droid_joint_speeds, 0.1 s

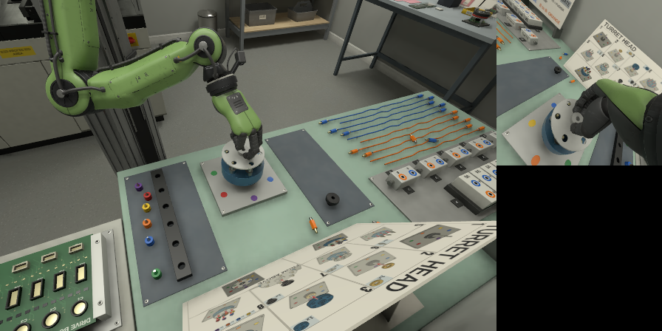R joints -7 29 125 -92 52, 414 -326 967, 0 0 -100, 74 -67 0, 20, tips 15 28 124, 24 62 125, 6 64 126, -10 43 56. Torso joints 830. Base. Camera 457 -740 1365, -5 67 -74, 99 13 5

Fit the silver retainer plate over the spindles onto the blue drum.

[-0.07, -0.03, -0.15, 0.23, -0.04, 0.95, 0.000, 0.000, 0.000, 0.000, 0.000, 0.000, 0.000, 0.000, 0.000, 0.000, 0.000, 0.000, 0.000, 0.000, 0.000, 0.00]
